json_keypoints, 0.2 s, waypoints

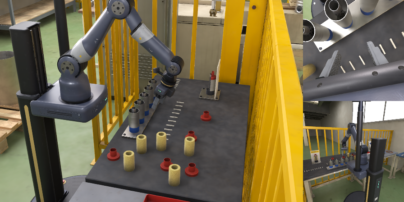R 455 49 132, -35 11 -93, 26 97 1, 60. Base. Camera 813 -1412 908, -23 86 -45, 97 26 0
{"arm": {"points": [497.6, 36.5, 243.2, 444.8, 10.4, 131.2, 465.8, 87.9, 132.1]}, "base": [0.0, 0.0, 0.000]}

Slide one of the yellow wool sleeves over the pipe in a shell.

{"arm": {"points": [503.5, -12.7, 239.7, 464.2, -43.5, 123.4, 485.1, 34.1, 123.6]}, "base": [0.2, -0.2, 0.000]}
